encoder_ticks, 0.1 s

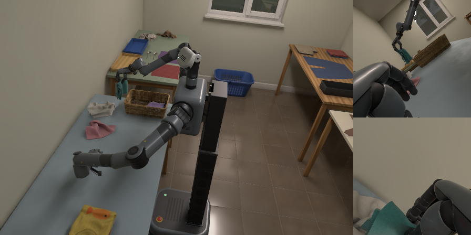R joints 89 101 -118 106 42 -10 65, 614 -455 1038, 25 1 -97, 97 5 25, 5, tips 12 29 123, 24 50 125, 6 52 127, -13 50 122. L joints 39 63 -55 70 153 -71 -105, 524 239 878, 2 -54 -84, -3 84 -54, 40, tips 17 -19 124, 26 -75 124, 6 -75 125, -15 -75 121. Torso joints 711. Base. Camera -18 1423 2098, 7 -82 -57, -98 -15 9
3058,3202,702,3250,2527,1932,2784,5,12,29,123,24,50,125,6,52,127,-13,50,122,2493,2766,1426,2846,3784,1244,856,40,17,-19,124,26,-75,124,6,-75,125,-15,-75,121,711,0,0,2048

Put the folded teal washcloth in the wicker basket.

2983,3210,759,3224,2425,1957,2876,1,20,62,111,22,31,115,6,39,119,-13,48,121,2493,2766,1426,2846,3784,1244,855,40,17,-19,124,27,-75,124,6,-74,125,-15,-75,121,711,0,0,2048
